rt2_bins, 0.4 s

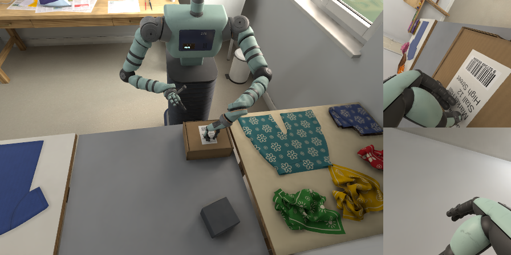R 445 -118 971, 89 45 -12, 35 -47 81, 81, tips 12 -10 103, 18 87 105, 4 90 106. L 585 22 883, 21 0 -98, -1 100 0, 11, tips 13 -27 104, 17 -49 104, 3 -53 105. Base. Camera 1107 -201 1704, -58 13 -80, 13 99 6

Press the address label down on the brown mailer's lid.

0 124 91 134 128 128 143 1 128 128 128 128 128 128 128 128 128 128 122 134 128 128 128 202 128 129 128 128 127 128 128 128 128 128 128 128
